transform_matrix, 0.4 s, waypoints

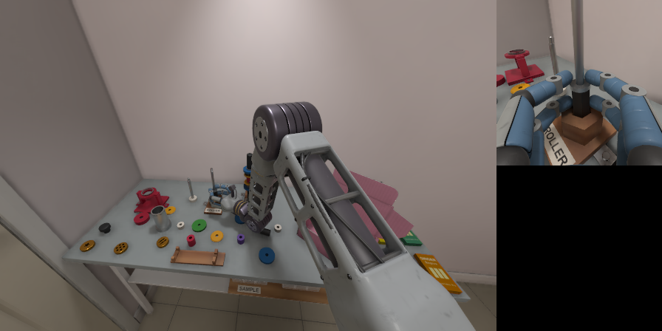R 884 402 860, 59 80 -7, 81 -59 -1, 14, tips 19 -15 147, 18 15 147, -18 20 146, -18 -17 146. Base. Camera 317 198 1360, 85 8 -52, 9 -100 0
matrix: 0.052 0.807 0.589 0.884 0.054 -0.591 0.805 0.402 0.997 -0.011 -0.074 0.860; gripper: 0.014; thumb: 0.019 -0.015 0.147; index: 0.018 0.015 0.147; middle: -0.018 0.020 0.146; ring: -0.018 -0.017 0.146
base: 0.000 0.000 0.000

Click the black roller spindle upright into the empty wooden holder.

matrix: 0.064 0.801 0.596 0.872 0.064 -0.599 0.798 0.386 0.996 -0.013 -0.089 0.866; gripper: 0.029; thumb: 0.019 -0.024 0.147; index: 0.018 0.026 0.147; middle: -0.018 0.028 0.146; ring: -0.018 -0.024 0.146
